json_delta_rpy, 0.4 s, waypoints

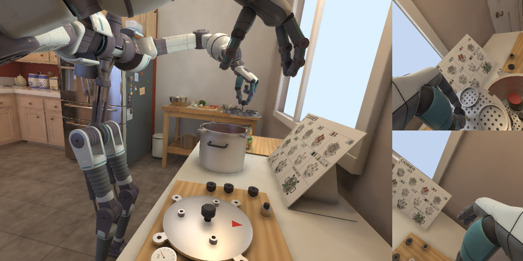R 688 -436 1266, -1 0 -100, 99 12 -1, 119, tips 21 -14 152, 34 129 154, 9 130 155. L 695 63 1156, 0 0 -100, -88 47 1, 5, tips 22 -40 153, 25 -74 155, 9 -56 78. Base. Camera 646 -895 1213, -18 96 -24, 98 20 8

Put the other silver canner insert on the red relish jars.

{"right": {"position": {"x": 0.0, "y": -0.2, "z": 1.6}, "rotation": {"roll": 0.0, "pitch": -0.2, "yaw": 0.0}, "thumb": {"thumb_x": -0.2, "thumb_y": 0.2, "thumb_z": 0.1}, "middle": {"middle_x": -0.6, "middle_y": 0.0, "middle_z": 0.0}}, "left": {"position": {"x": -67.3, "y": -108.7, "z": -9.0}, "rotation": {"roll": -0.3, "pitch": 0.0, "yaw": -0.9}, "grip": 0.00, "thumb": {"thumb_x": 2.8, "thumb_y": -15.2, "thumb_z": -4.2}, "index": {"index_x": 1.8, "index_y": 14.6, "index_z": -4.8}, "middle": {"middle_x": 0.0, "middle_y": 0.0, "middle_z": -0.1}}, "base": {"forward": -0.1, "left": -0.1, "turn_left": 0.0}}
